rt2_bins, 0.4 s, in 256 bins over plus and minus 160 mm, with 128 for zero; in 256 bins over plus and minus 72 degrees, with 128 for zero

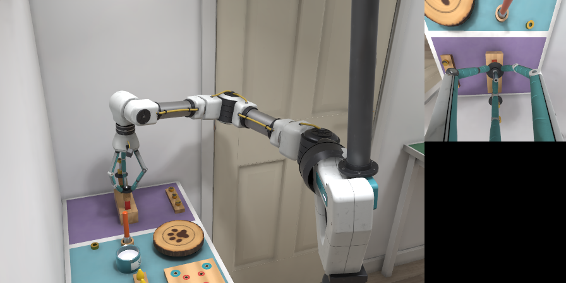R 646 -339 933, 7 -2 -100, 98 -17 7, 31, tips 0 -22 199, 19 11 199, -18 10 199. Base. Camera 348 857 1664, 1 -91 -42, -100 -2 2

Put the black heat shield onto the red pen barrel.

0 130 128 125 130 132 128 232 128 128 128 128 128 128 128 128 128 128 128 128
